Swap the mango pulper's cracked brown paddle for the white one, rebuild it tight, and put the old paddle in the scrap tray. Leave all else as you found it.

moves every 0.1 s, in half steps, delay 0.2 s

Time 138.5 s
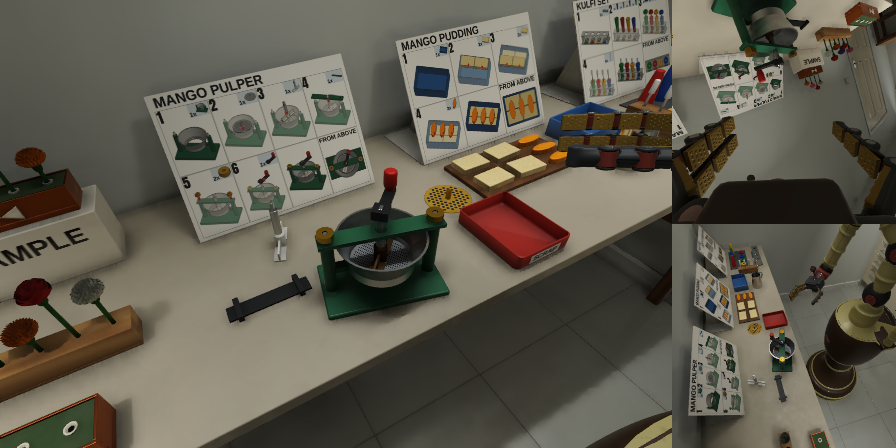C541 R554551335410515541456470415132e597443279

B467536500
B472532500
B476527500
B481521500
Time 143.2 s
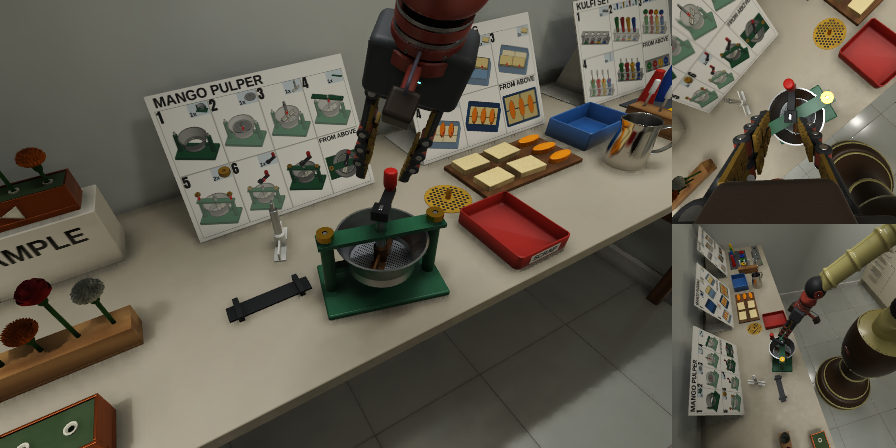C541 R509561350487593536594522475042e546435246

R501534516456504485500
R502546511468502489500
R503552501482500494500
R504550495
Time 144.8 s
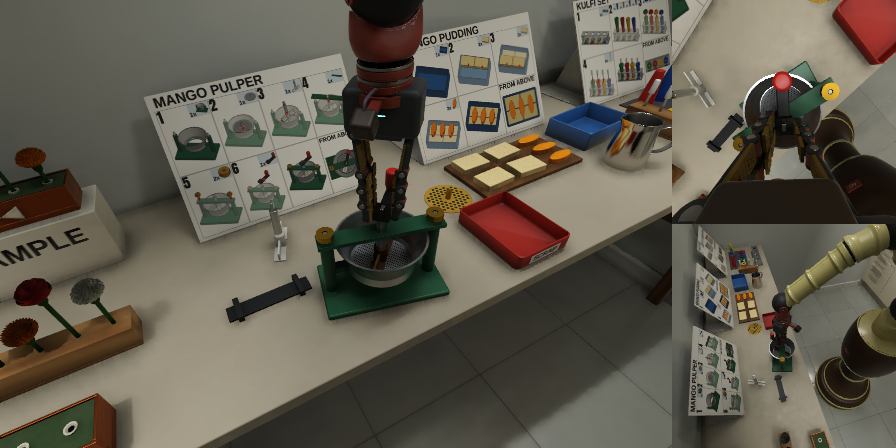C541 R509582354500600500595499469026e537450274

R502460499
R503448498500500500490
R500452493500500500500
R483462476500496500500
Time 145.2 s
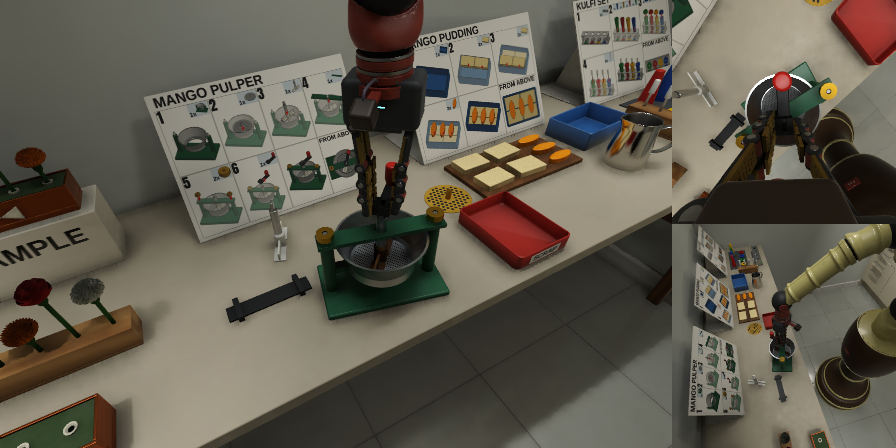C541 R509578354500600500595500469025e537448272

R460474454502490499500
R442486433502484499500
R432492420503480501500
R428498415501478502500
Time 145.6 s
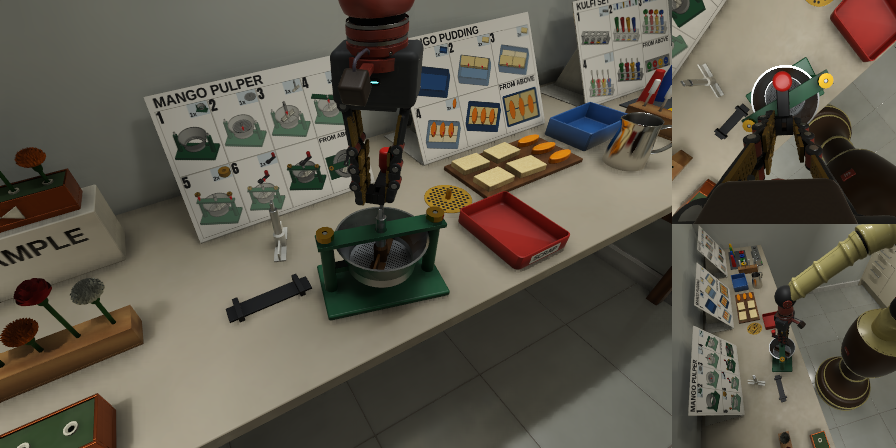C541 R505570349501600500596500472025e537444266

R431502418501476502500
R437522424500476500500
R447548434500474500500
R461576451501476502500
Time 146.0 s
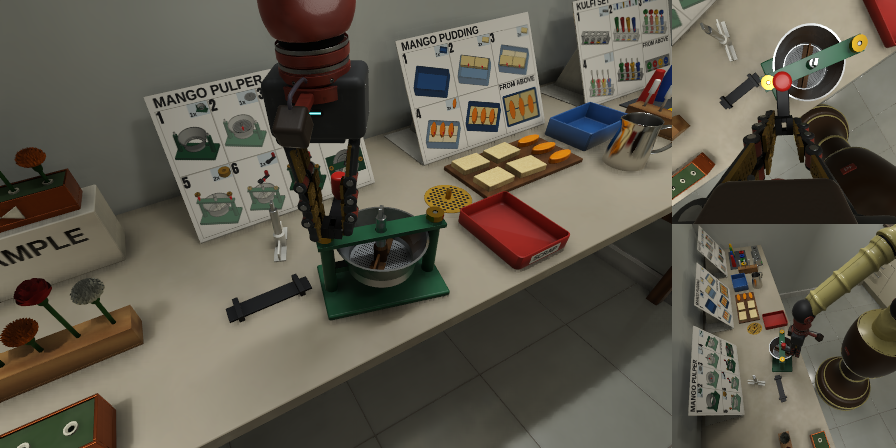C541 R489570331501600503599499488025e533440255

R477596470501478502500
R491606485501480502500
R499606494501484502500
R502602496504486502500
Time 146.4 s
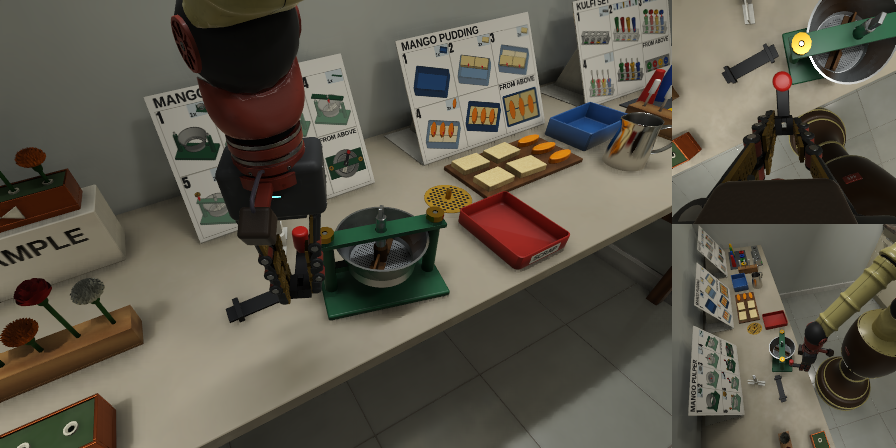C541 R480586320501600504600499506025e525444257

R505592497504486502500
R506570499503490501500
R504546500501494502500
R503522501
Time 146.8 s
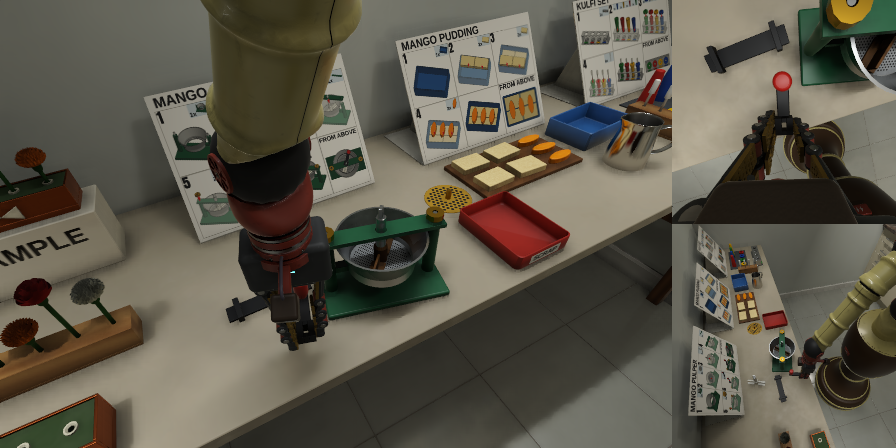C541 R479608319500600505598499518025e518454266

hold
hold
hold
hold
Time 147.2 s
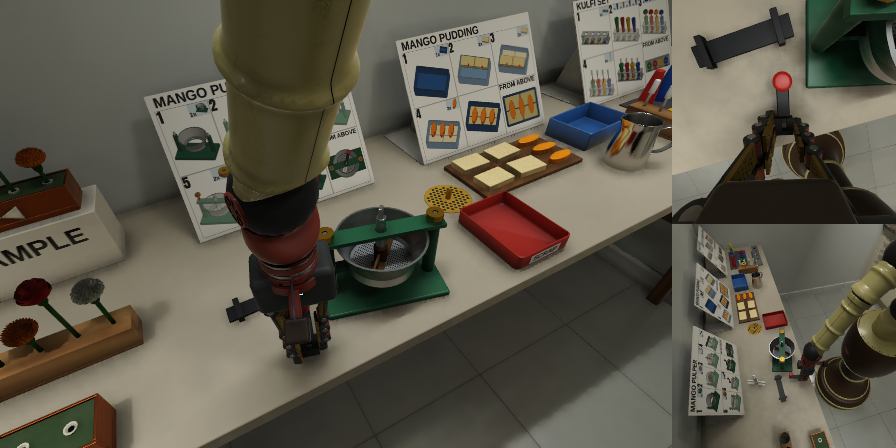C541 R480615320499600505598500520025e516458269

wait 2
R503496501
hold
R502496499
hold
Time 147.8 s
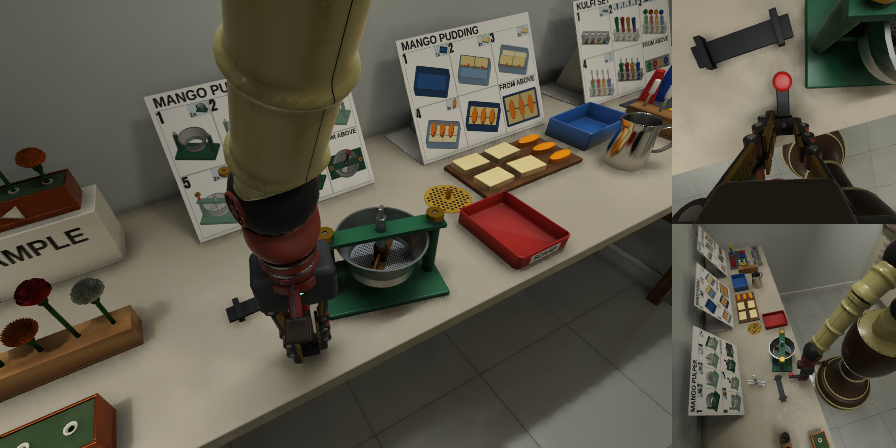C541 R480615320499600505598500520025e516458270

hold
R501508497501500497500
R501520497
R501520497499498498500
R500512500500498500517
R502506499500500500500
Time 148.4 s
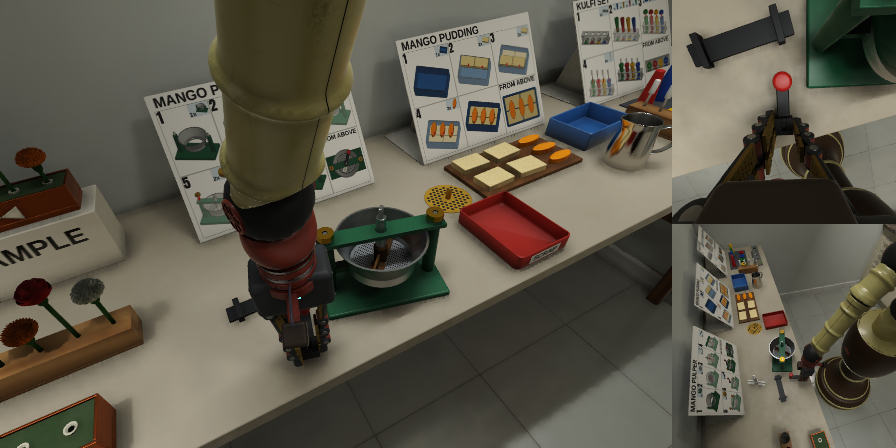C541 R479617320501600505598498520025e514460271

hold
R502498499
hold
hold
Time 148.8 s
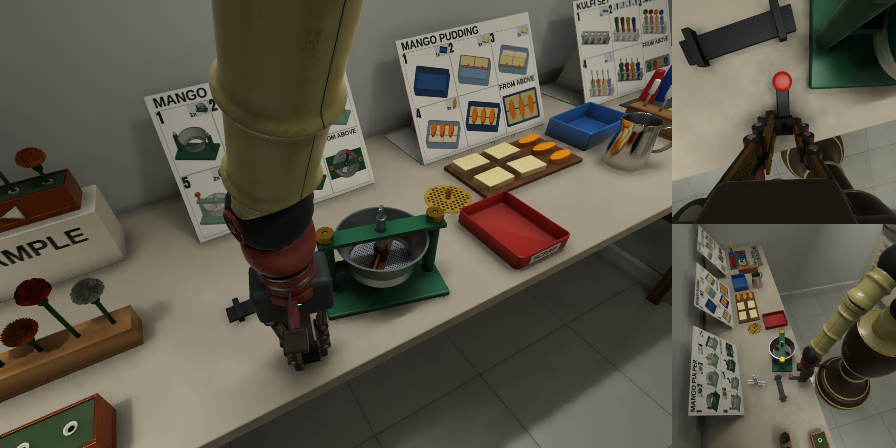C541 R479620320501600505598498521026e513461272

hold
hold
hold
R503476498
R503452498500502500500
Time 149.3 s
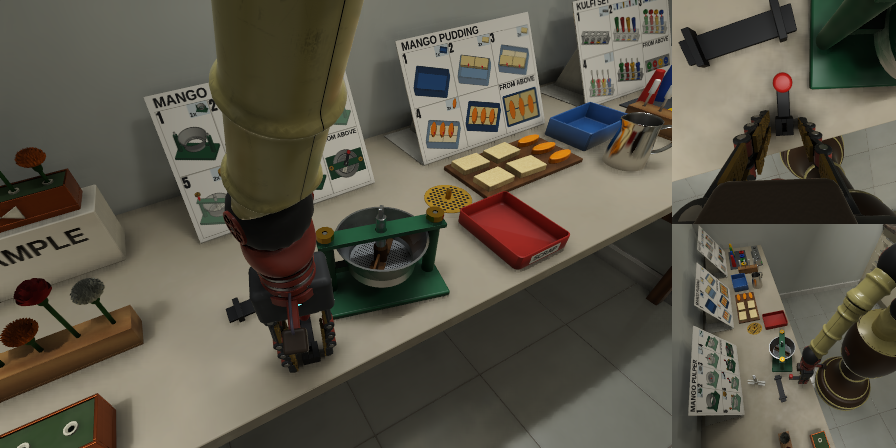C541 R479620320501600505598498521042e513462272

R504430502501512502500
R506420506498526501500
R509408518498548501500
R509404530499568503500
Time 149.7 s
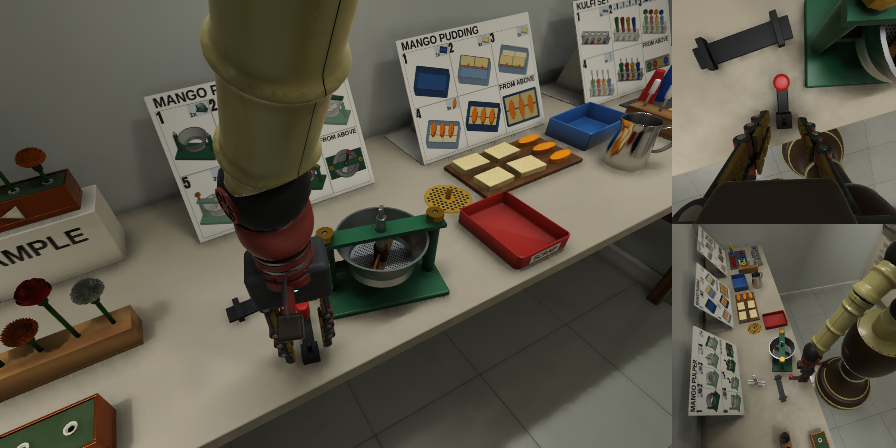C541 R479611320501600505599498517042e516456268

R512404535498580504500
R513408537498586504500
R514422538498590504500
R513442537497592502500
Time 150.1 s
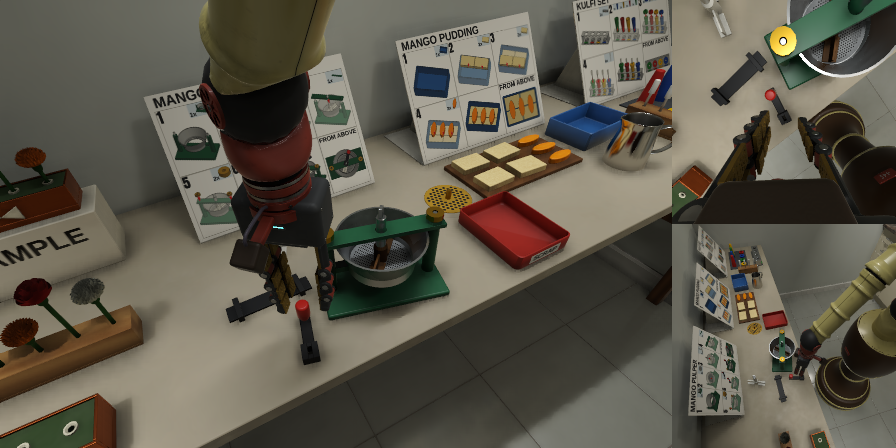C541 R481592325501600504596500471042e524448262

R511466538498592501500
R513484539498592501500
R516494542499592503500
R518496548499590503500
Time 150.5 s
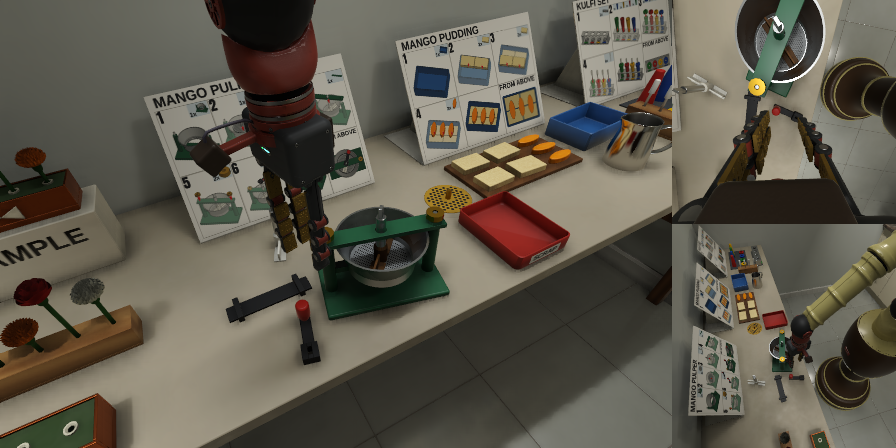C541 R483579334501600502556501417042e527446262

R517496546498578501500
R516496542500562500500
R511498533501546502500
R509496523501530502500
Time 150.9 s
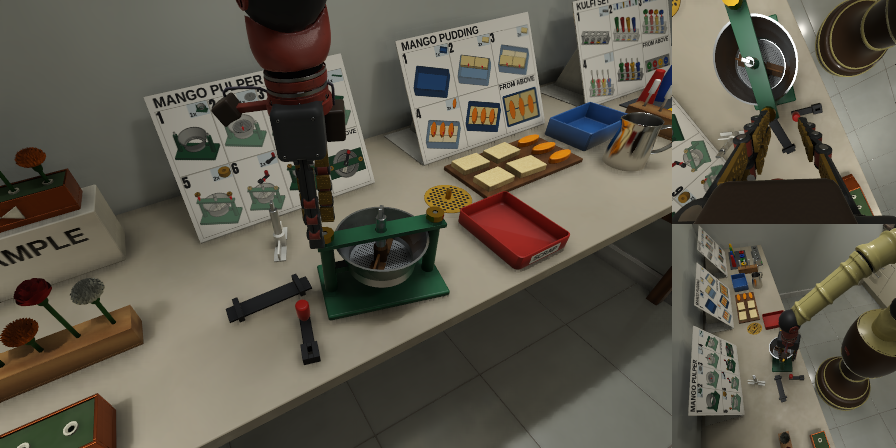C541 R486578344501600500494500400042e527449268

R508496509500514500500
R504496502502504499500
hold
hold
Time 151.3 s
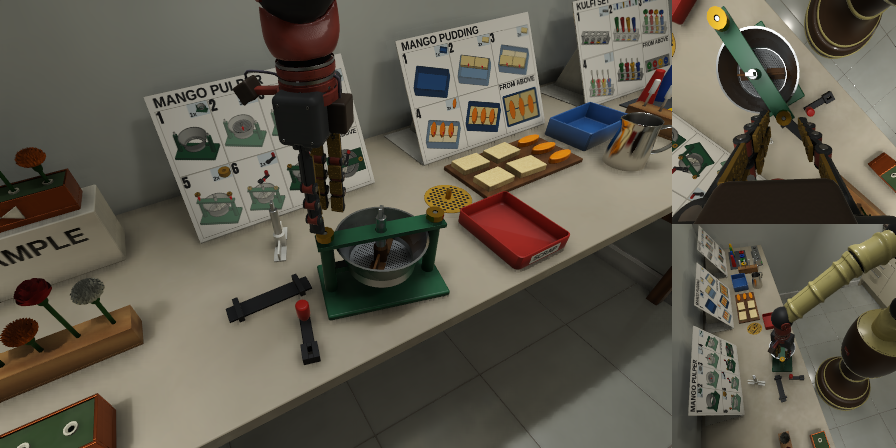C541 R487578349500600499469500405042e528451271

R501512497
R501528497
R503534498
R503528501
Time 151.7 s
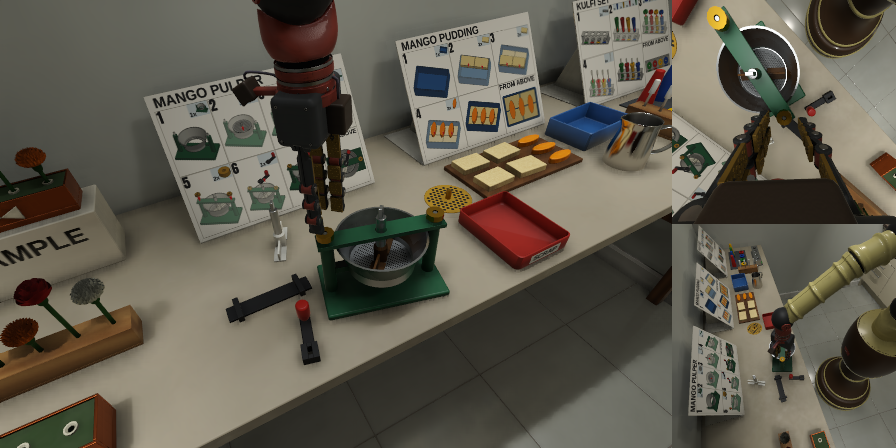C541 R487579349501600500469501405042e527451272

R503520498
R503512498501500502476
R503506498
hold
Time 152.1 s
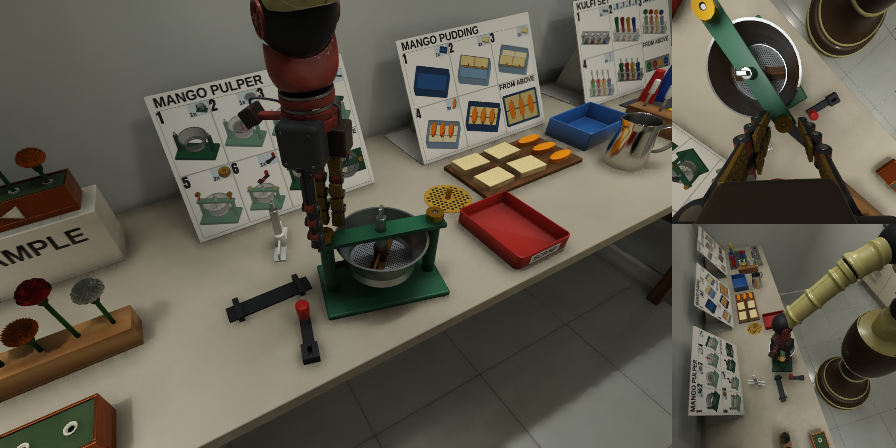C541 R487587349501600500469500405042e526454274

Re492502517
hold
R502498499
hold
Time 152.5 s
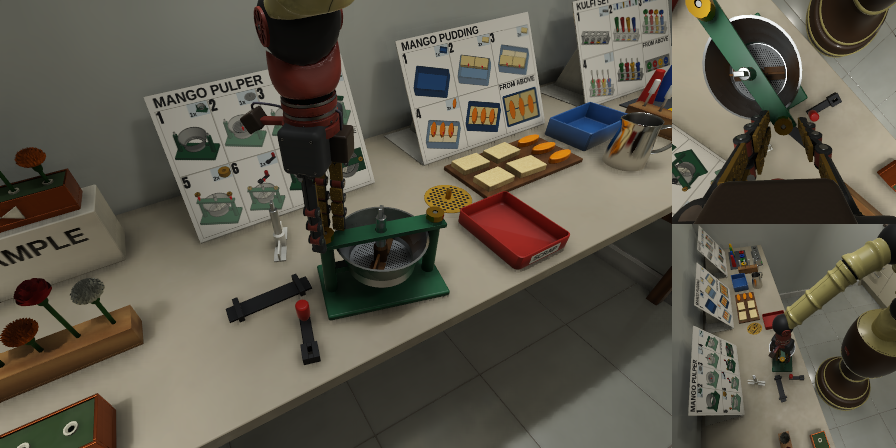C541 R487588349500600500469501405041e526454275

hold
hold
hold
hold
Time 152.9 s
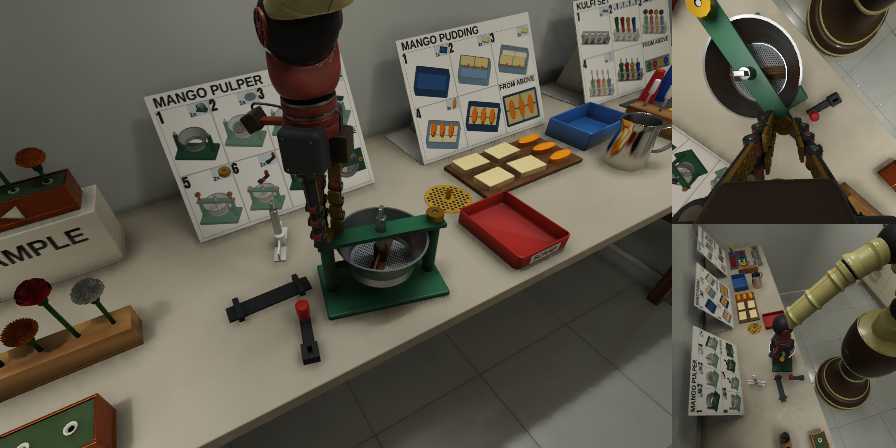C541 R487588349500600500469501405025e526454275

R502496496500500500490
hold
hold
hold
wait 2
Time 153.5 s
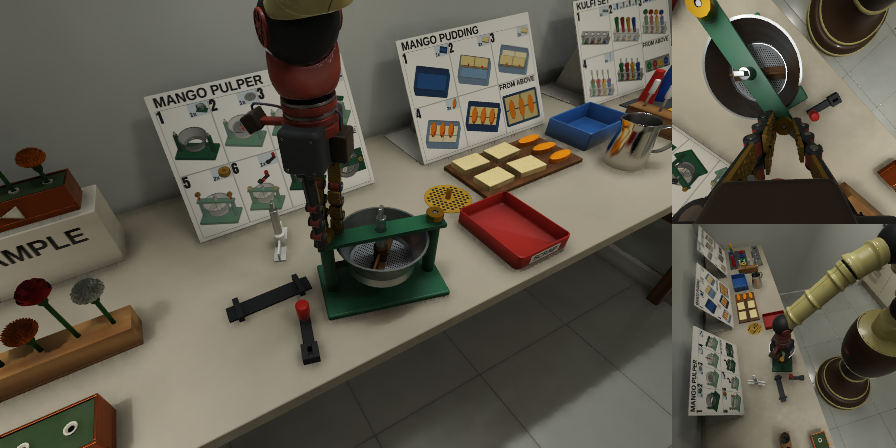C541 R487588349500600500469501405025e526454275

R502496496500476500500
R502496496500450500500
R502496496500422500500
R502496496500398500500
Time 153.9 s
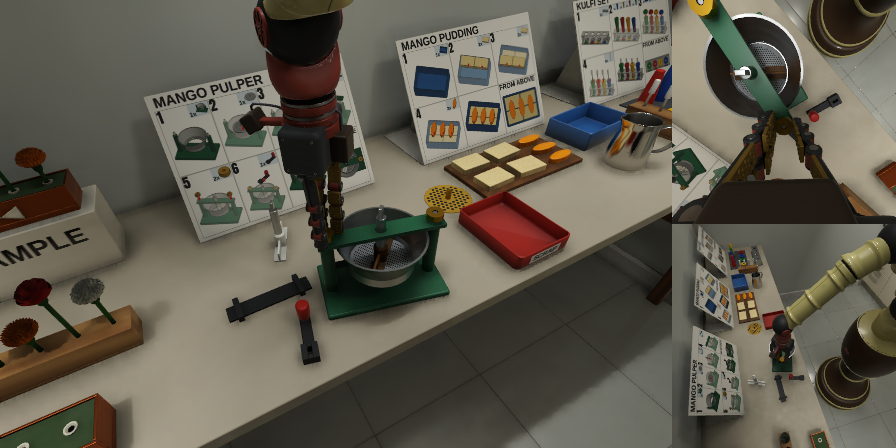C541 R487588349500600501475501403025e526454275

R502496496499388498500
R501496494499388498500
R501496494500386500500
R501496494500386500500
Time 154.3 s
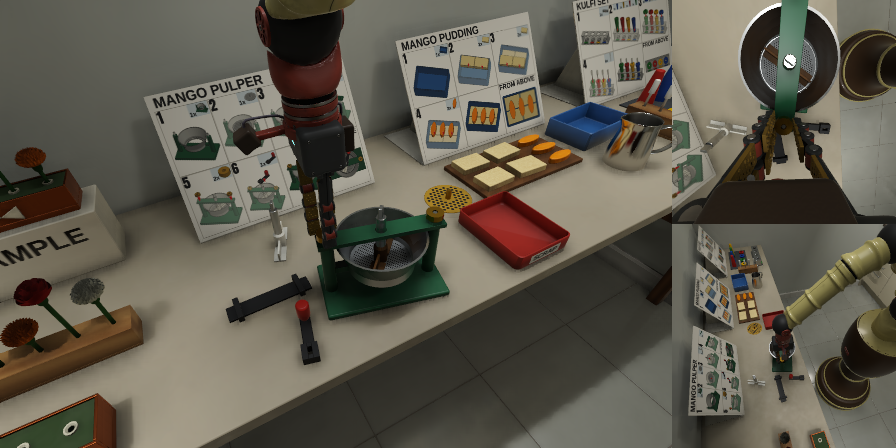C541 R487588350500600500543500410025e526454275

R501496494499388498500
R503496493499388498500
R503496493499386498500
R503496493499386498506
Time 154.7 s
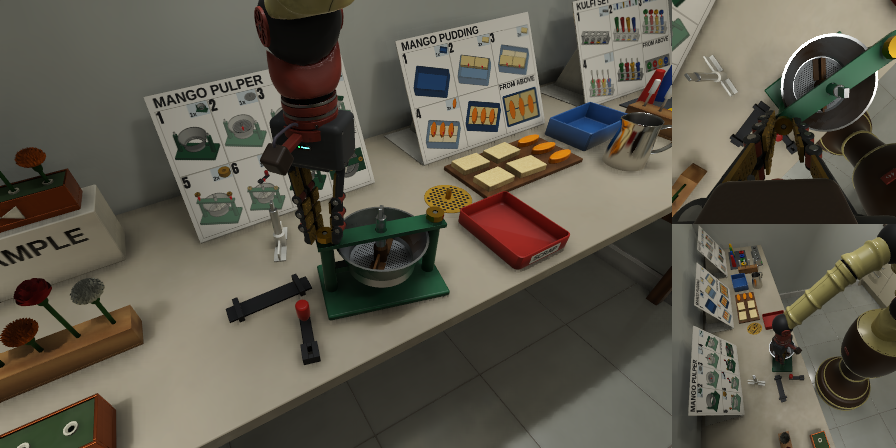C541 R487588350500600501596500471025e526454275

R503496493499386498500
R503496493499386498500
R503496493500386496500
R505496492501388497500
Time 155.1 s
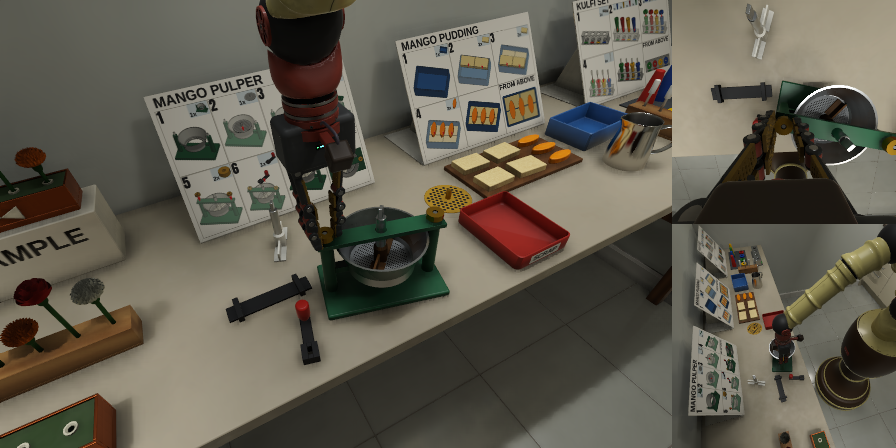C541 R487588350499600501585500553025e526454274

R505496492499388498500
R505496492499386498500
R505496492499386498500
R506496494499386498500
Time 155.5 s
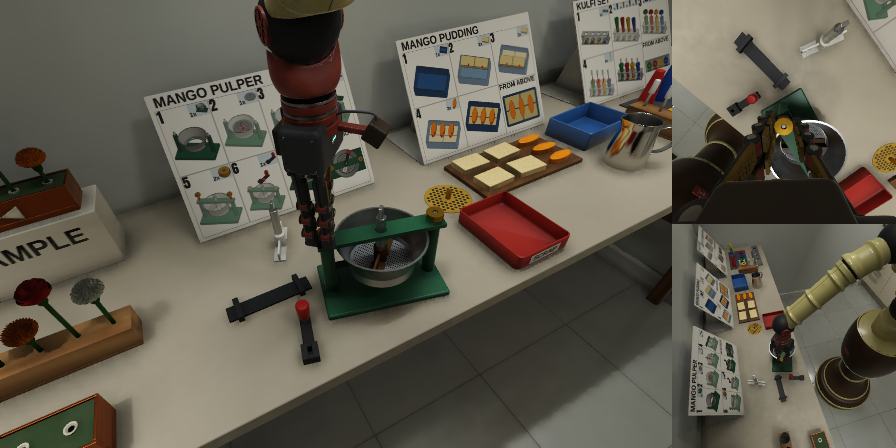C541 R487588350499600501518499598025e526454274

R506496494501386497500
R506496494501388497500
R506496494499388498500
R504496495499386498500
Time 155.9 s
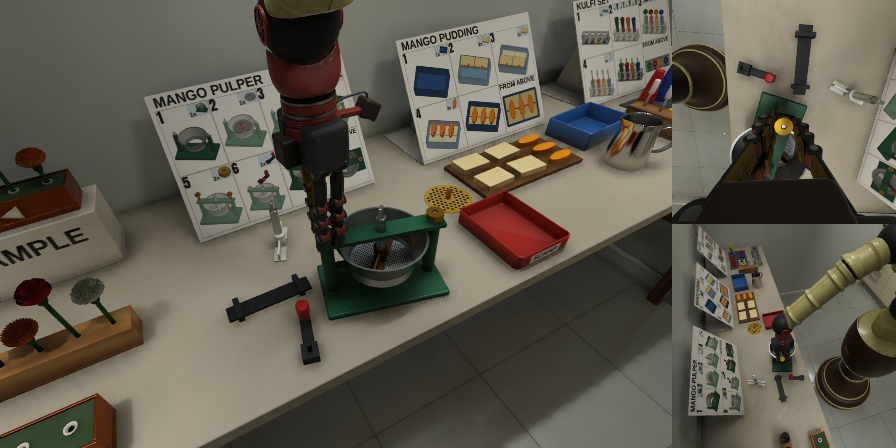C541 R487588350500600500438499578025e526454274

R505496497499386498500
R505496497499394498514
R505496497499434498509
R505496497500476500500
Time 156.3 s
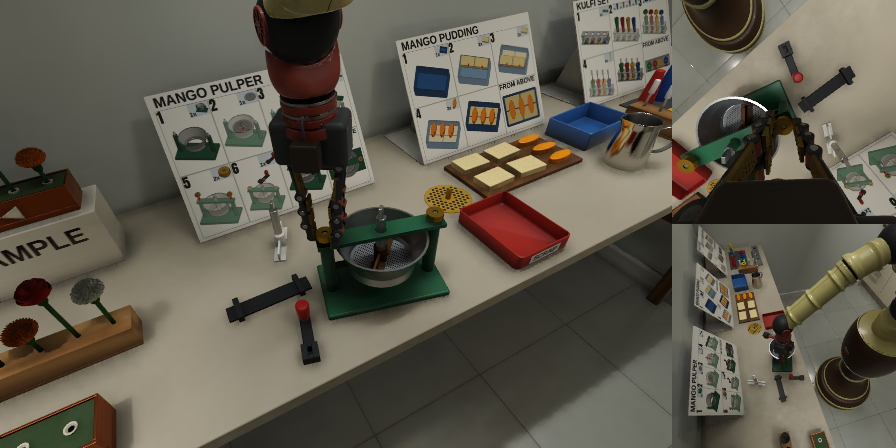C541 R487588349500600500400500506025e526454274

hold
R503496498
hold
R502498499500508500500
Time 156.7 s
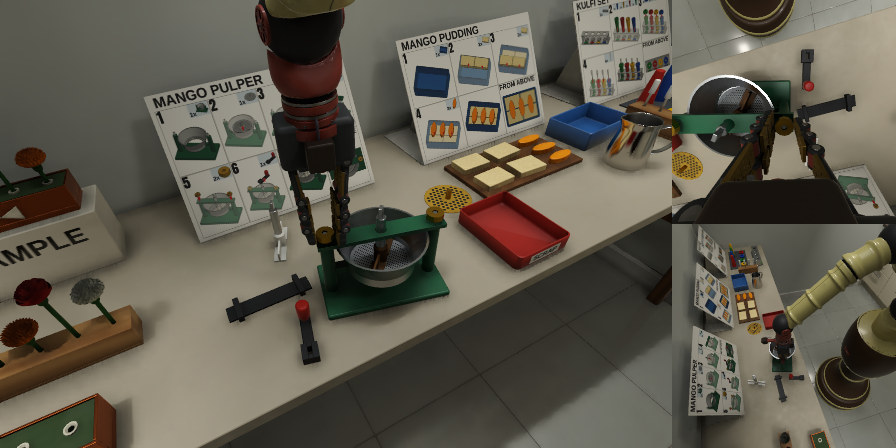C541 R487587349500600500403500477033e526454274

R502496499500550500500
R503496498500594500500
R503496498500614500500
R502496499500618500500
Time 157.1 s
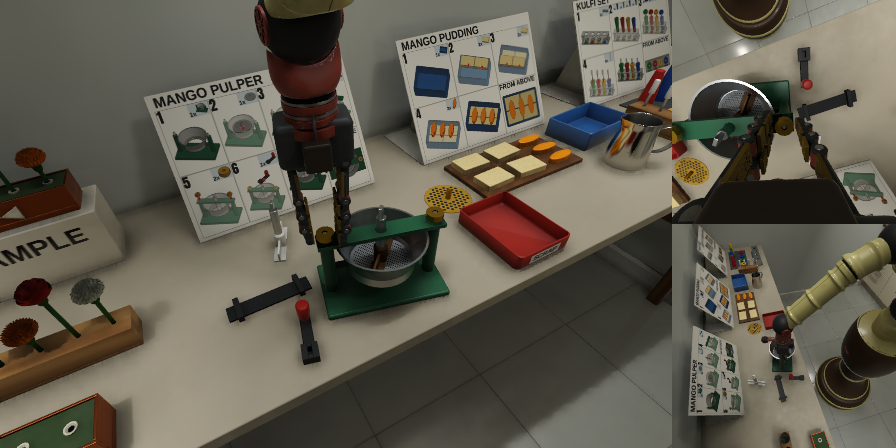C541 R487588349500600500400500492034e526454274

R502496499500620500500
R502498499501620502500
R504496500501620502500
R504496500498620501500
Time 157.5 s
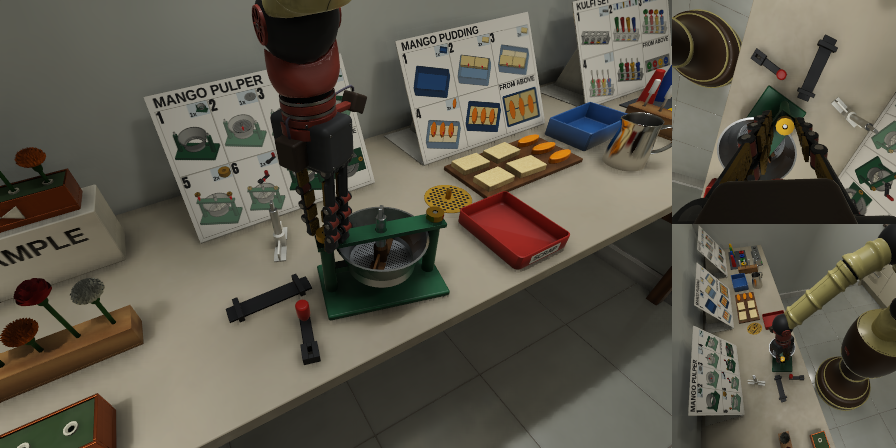C541 R487587349501600500430500572034e526454274

R502496499498618501500
R502498499500618500500
R503496498500620500500
R503496498501620502500
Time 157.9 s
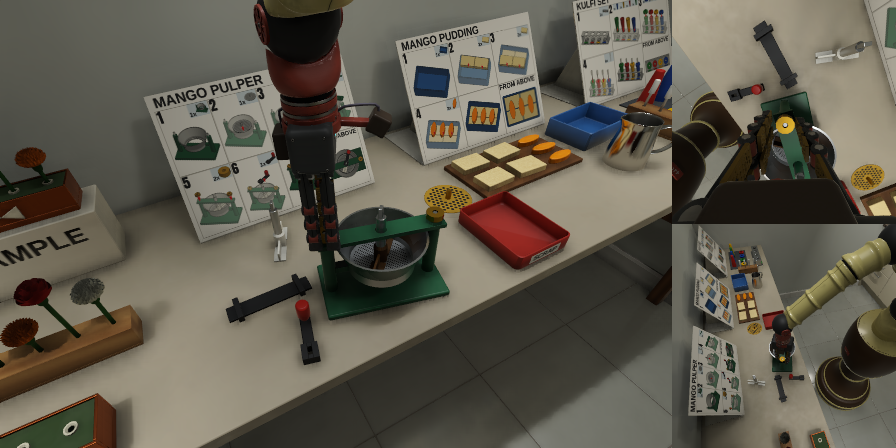C541 R487587349500600500513500599034e526455275

R503496498501618502500
R503496498500618500500
R502496499498620501500
R502498499499620503500
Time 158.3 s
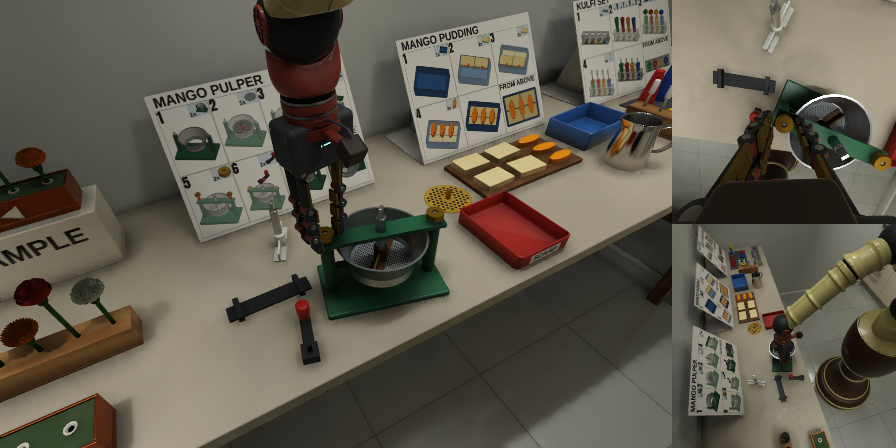C541 R487587349500600500585500552034e526454274

R503498498501618502500
R503496498500618500500
R503496498500620500500
R502498499500620500496
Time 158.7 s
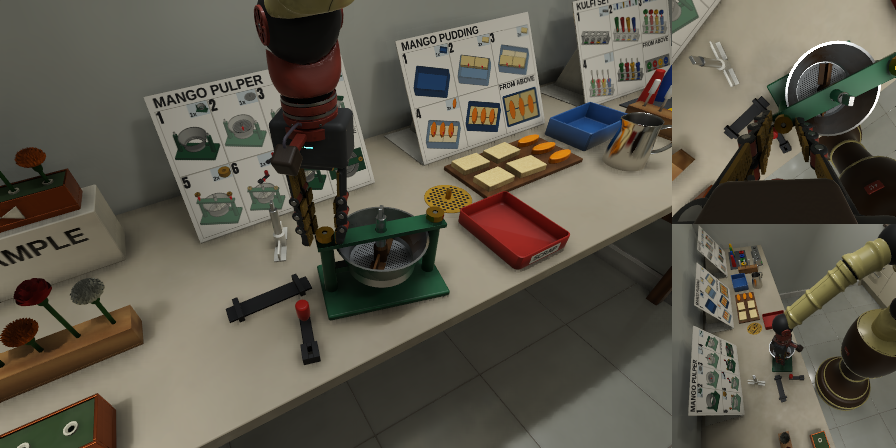C541 R487588349500600500594500466034e526455274

R502496499501618502500
R502496499501610502488
R503496498501570502500
R503496498500526500500
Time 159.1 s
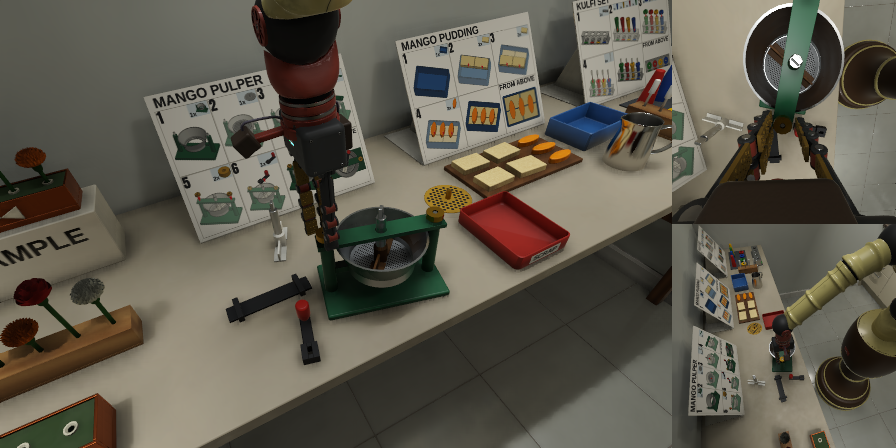C541 R487588349501600500532500405034e526455274

hold
hold
hold
R502496496498498501495
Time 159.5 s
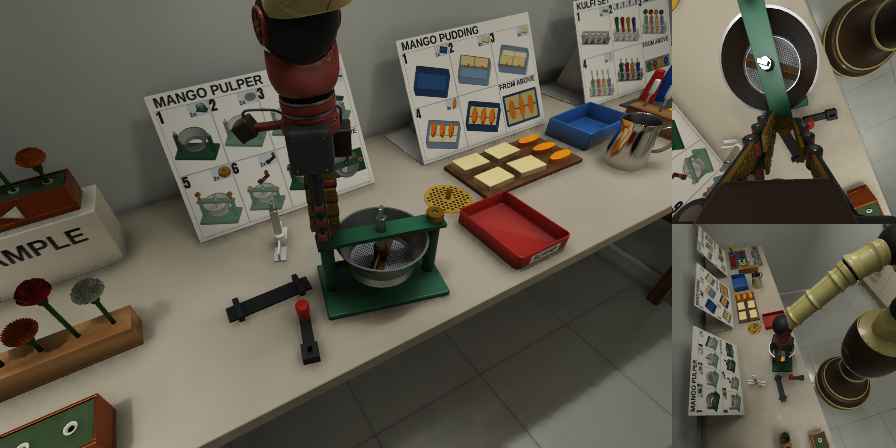C541 R487588349501600500500500400026e526455274

Re493494516
Re493494516
hold
Re494498513
Re494498513
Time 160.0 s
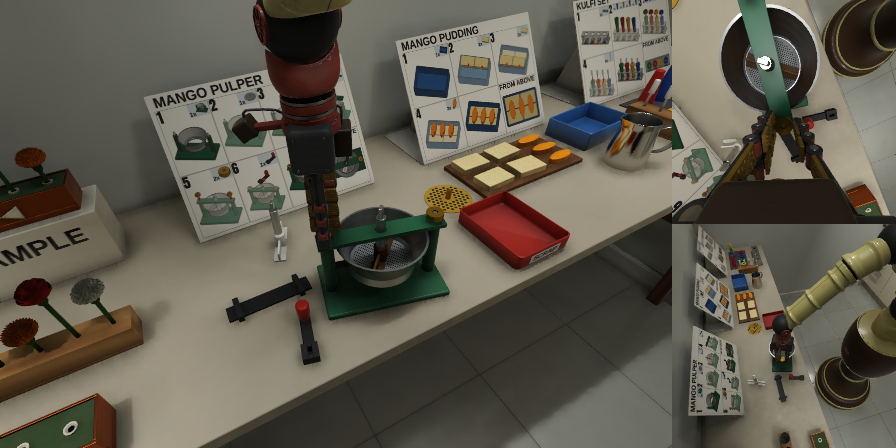C541 R487588349500600500501500400026e526454274

Re494498513
Re494498513
Re494498513
Re494498513
Re494498513
Re494498513
R502496496500490500500
R502496496500450500500
R502496496500406500500
R502496496500384500500
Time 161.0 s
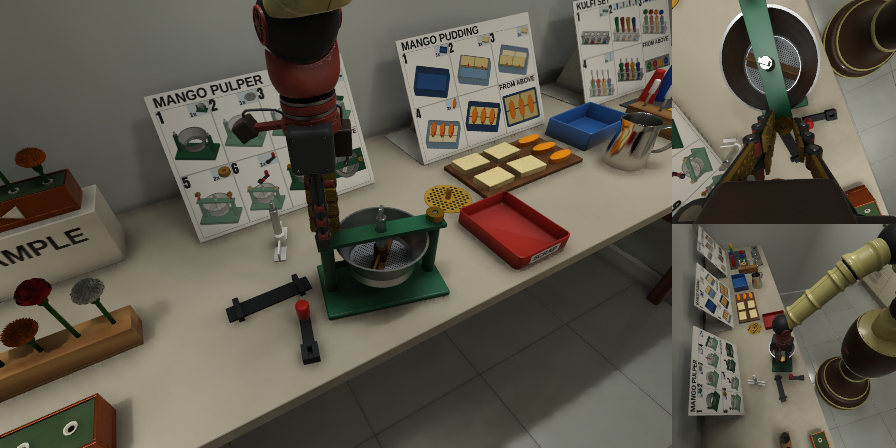C541 R487588349500600500503500400025e526454274

R502496496500378500500
R502496496500378500500
R502496496499378498500
R501496494499378498500
